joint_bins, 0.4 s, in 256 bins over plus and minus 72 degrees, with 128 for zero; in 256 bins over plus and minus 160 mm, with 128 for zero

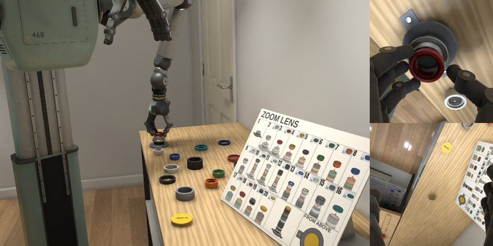R joints 135 -2 -116 82 -71 48 81, 514 45 1348, 0 0 -100, 0 100 0, 126, tips 0 -75 145, 23 74 147, 0 74 147, -23 74 147. L joints 17 103 -127 120 15 -15 -81, -57 488 915, -6 -3 -100, 92 38 -7, 47, tips 0 28 144, 23 -30 146, 0 -36 147, -23 -20 144. Torso joints 924. Base. Camera 1298 -455 1363, -76 61 -24, 64 77 -5

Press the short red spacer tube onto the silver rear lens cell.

128 128 128 128 128 128 128 255 128 128 128 128 128 128 128 128 128 128 128 128 122 130 127 131 139 129 123 76 128 126 129 128 131 129 128 135 128 128 127 129 128 128 128 128
